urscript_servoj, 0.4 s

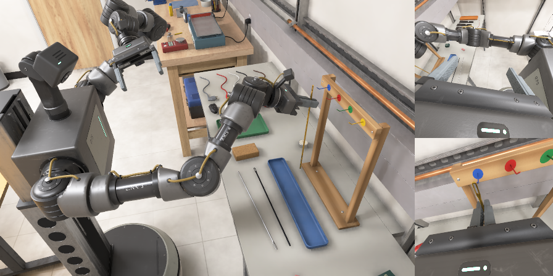R joints 90 10 -51 65 -50 -60 -85, 828 -108 1136, 94 0 -35, 0 -100 0, 4. L joints 119 27 -45 126 -66 17 -56, 325 -13 1256, 17 -85 -50, -96 -3 -28, 110. Torso joints 596. Camera 426 -821 1656, 7 77 -64, 98 -16 -8
servoj([1.5776, 0.1802, -0.8975, 1.1264, -0.8791, -1.0531, -1.4890]) # right
rq_move(245) # right
servoj([2.0852, 0.4740, -0.7893, 2.2044, -1.1450, 0.3014, -0.9783]) # left
rq_move(0) # left
set_torso([0.596])

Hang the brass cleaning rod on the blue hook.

servoj([1.5780, 0.1825, -0.9029, 1.1232, -0.8683, -1.0447, -1.4947]) # right
rq_move(255) # right
